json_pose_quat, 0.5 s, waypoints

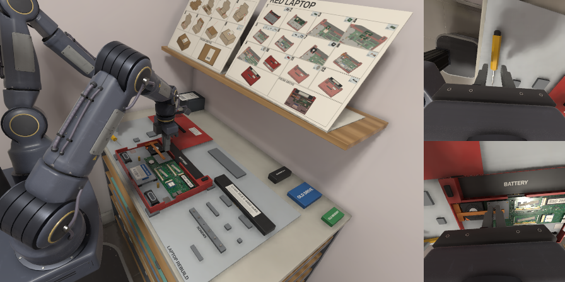R 469 60 69, 0 0 -100, 1 -100 0, 5. L 328 299 55, 0 0 -100, 99 14 0, 29. Base. Camera 134 -632 620, 53 64 -55, 81 -58 10
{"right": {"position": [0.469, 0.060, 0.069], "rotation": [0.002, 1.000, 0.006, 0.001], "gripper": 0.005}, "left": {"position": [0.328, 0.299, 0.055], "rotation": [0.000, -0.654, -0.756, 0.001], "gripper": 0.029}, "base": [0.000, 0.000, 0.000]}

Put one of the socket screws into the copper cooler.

{"right": {"position": [0.471, 0.076, 0.053], "rotation": [0.000, 1.000, 0.006, 0.002], "gripper": 0.000}, "left": {"position": [0.327, 0.299, 0.055]}}
